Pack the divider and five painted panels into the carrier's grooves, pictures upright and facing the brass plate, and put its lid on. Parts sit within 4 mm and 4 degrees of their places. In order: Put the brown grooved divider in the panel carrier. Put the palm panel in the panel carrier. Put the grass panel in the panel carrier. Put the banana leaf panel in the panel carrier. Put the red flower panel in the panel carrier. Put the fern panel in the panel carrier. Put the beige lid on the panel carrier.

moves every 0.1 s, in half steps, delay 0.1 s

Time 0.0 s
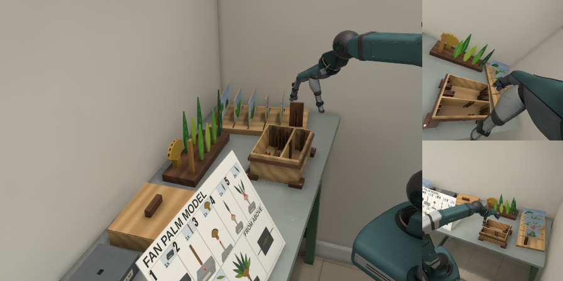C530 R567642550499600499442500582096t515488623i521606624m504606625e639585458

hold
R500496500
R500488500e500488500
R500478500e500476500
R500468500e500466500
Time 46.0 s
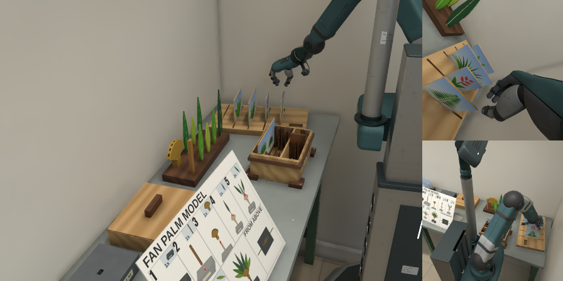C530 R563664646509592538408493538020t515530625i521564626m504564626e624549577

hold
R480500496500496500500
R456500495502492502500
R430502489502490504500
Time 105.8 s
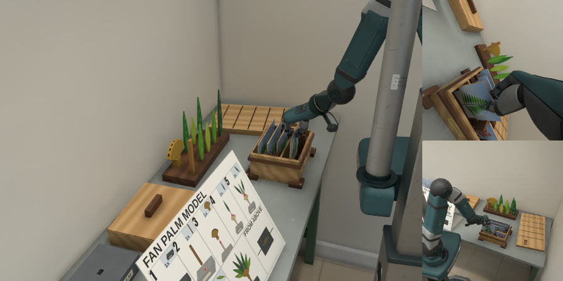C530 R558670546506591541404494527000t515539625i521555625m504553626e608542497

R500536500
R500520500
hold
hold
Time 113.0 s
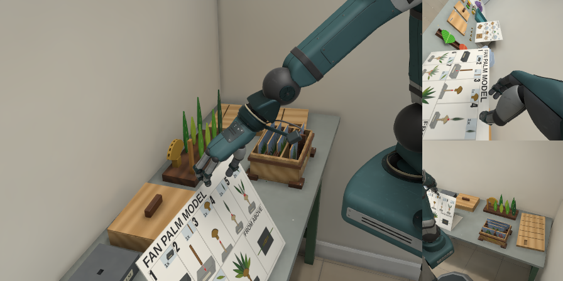C530 R494631444481596522411494454042t515518624i521575626m504575625e601533460

R439500565486534494500
R437500567486534494500
R435500569486534494500
R435500569486534494500
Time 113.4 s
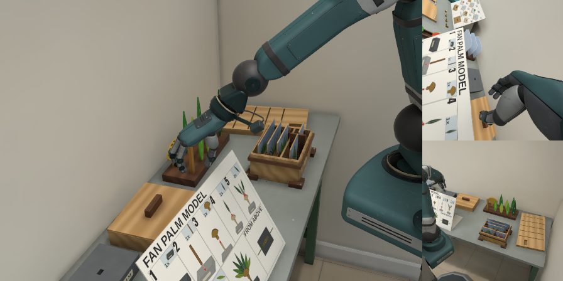C530 R482631455490598516403494475042t515518624i521575626m504575625e592535460

R437500569484534496500
R435500571484534496500
R435500573484532496500
R433502573484532496500
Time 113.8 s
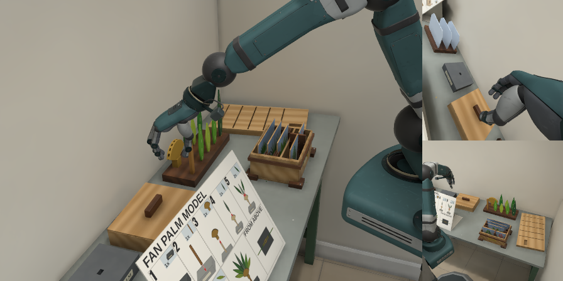C530 R467631471498600504400498504042t515518624i521575626m504575625e576541465

R433504573484534498500
R435520573484532498500
R439540567486530498500
R457570549490520498500
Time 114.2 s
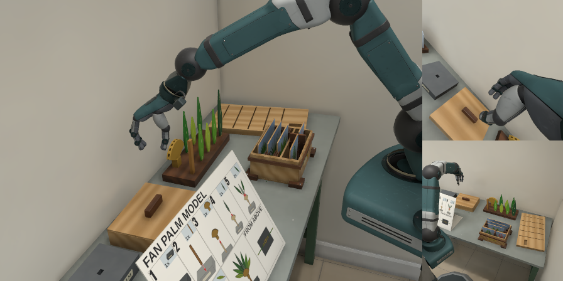C530 R454634484500600493403502526042t515518624i521575626m504575625e565547469

R474596530494512500500
R490606514
R498608506
R502606502
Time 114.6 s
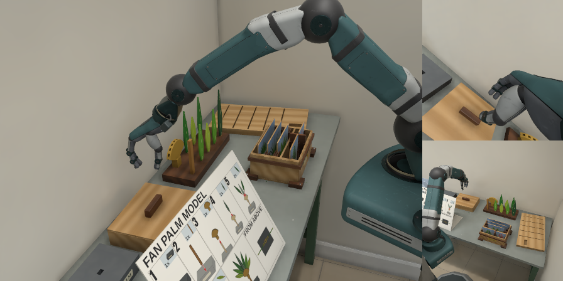C530 R449658489501599489406504533042t515518624i521575626m504575625e552559474

R502598500
R502576500
R502552500
R500526500
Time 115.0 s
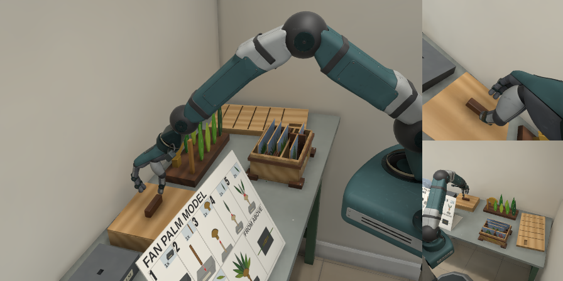C530 R449674489500599489406504533042t515518624i521575626m504575625e546566475

hold
hold
hold
R502516502
R502532502
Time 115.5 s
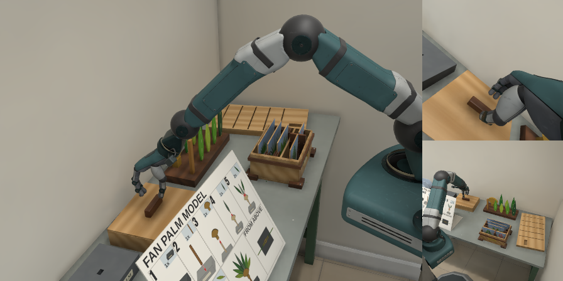C530 R449676489500599490406503533042t515518624i521575626m504575625e545568475

R500538500
R500534500
R502532500
R500528502
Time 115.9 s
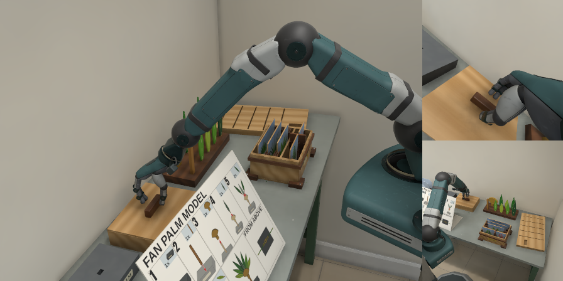C530 R449683489500599490406504533042t515518624i521575626m504575625e542571476

R500516500
R500506500
hold
Rt500506500i500494500m500495500
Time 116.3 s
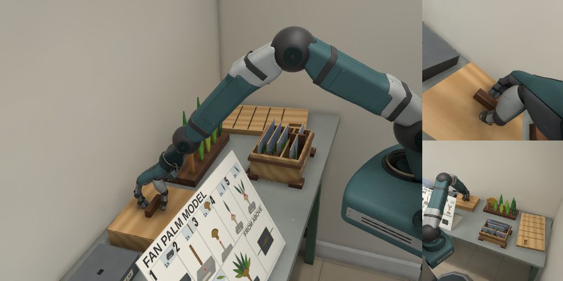C530 R449687489500599490406503533042t515518624i521575626m504575625e541574476

hold
Ri500494500m500495500
Rt500505500i500494500m500495500
Rt500504500i500494500m500495500
